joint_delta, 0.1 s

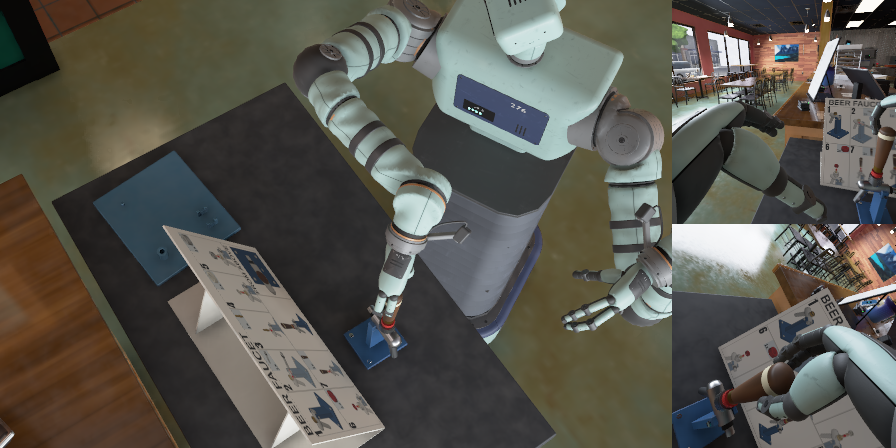R joints 124 38 -87 82 111 -90 97, 575 13 264, 0 0 -100, 100 4 0, 36, tips 12 15 105, 21 63 105, 5 63 105. L joints 52 37 34 127 118 -137 107, 457 267 331, 29 -73 -62, -95 -16 -26, 81, tips 13 10 103, 18 -89 104, 3 -89 105. Torso joints 213. Base. Camera 1080 175 1522, -41 -22 -89, -50 86 2

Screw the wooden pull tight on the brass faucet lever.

R401547620510490599149501t500500500i500500500m500501500 L500500501500500500500500 B500500500
